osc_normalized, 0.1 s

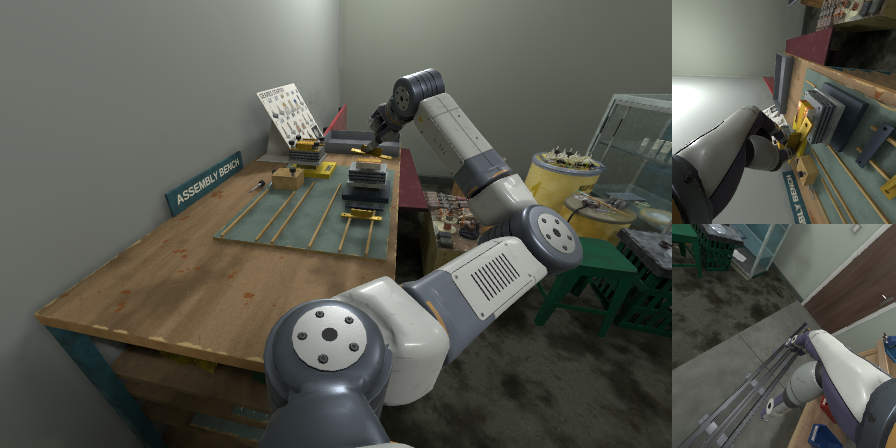R 625 1 110, 0 0 -100, 100 0 0, 96, tips 15 -12 123, 21 106 124, 4 106 125, -13 107 122, -28 104 102. L 234 793 185, -57 41 -72, -53 -85 -7, 0, tips 17 -40 124, 18 -54 126, 6 -45 63, -10 -43 56, -22 -42 51. Base. Head 83 31. Camera 61 89 390, 10 85 -52, 99 -12 0

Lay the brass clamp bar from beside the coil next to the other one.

[0.000, 0.000, 0.000, 0.000, 0.000, 0.000, -1.00, 0.000, 0.000, 0.000, 0.000, 0.000, 0.000, 0.000, 0.000, 0.000, 0.000, 0.000, 0.000, 0.000, 0.000, 0.000, -0.060, -0.144, -0.011, -0.004, -0.010, 0.042, 1.00, 0.000, 0.000, 0.000, 0.000, 0.000, 0.000, 0.000, 0.000, 0.000, 0.000, 0.000, 0.000, 0.000, 0.000, 0.000, 0.000, 0.000, 0.000, 0.000, 0.000]
